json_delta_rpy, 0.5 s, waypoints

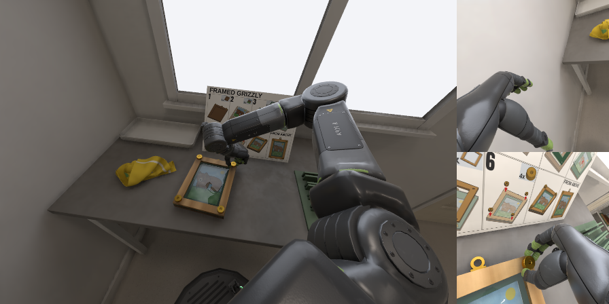R 422 -345 47, 0 0 -100, -5 -100 0, 19, tips 15 24 125, 24 59 126, 7 59 126, -10 40 66, -21 39 59. L 298 407 349, 0 0 -100, -100 0 0, 96, tips 15 12 123, 21 -106 124, 4 -106 125, -13 -107 122, -28 -104 102. Base. Head -36 41. Camera 108 -49 541, 55 -45 -71, -59 -81 6

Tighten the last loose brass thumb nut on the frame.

{"right": {"position": {"x": 0.1, "y": 0.7, "z": -0.2}, "rotation": {"roll": 0.0, "pitch": 0.0, "yaw": -1.4}, "grip": 0.01, "thumb": {"thumb_x": 3.9, "thumb_y": 31.6, "thumb_z": -10.5}, "index": {"index_x": -3.4, "index_y": -15.3, "index_z": -5.6}, "middle": {"middle_x": -1.5, "middle_y": -14.4, "middle_z": -7.0}, "ring": {"ring_x": 0.0, "ring_y": 0.0, "ring_z": -4.8}, "little": {"little_x": 1.0, "little_y": 1.2, "little_z": -4.9}}, "left": {"position": {"x": 0.2, "y": 0.2, "z": -0.1}}}
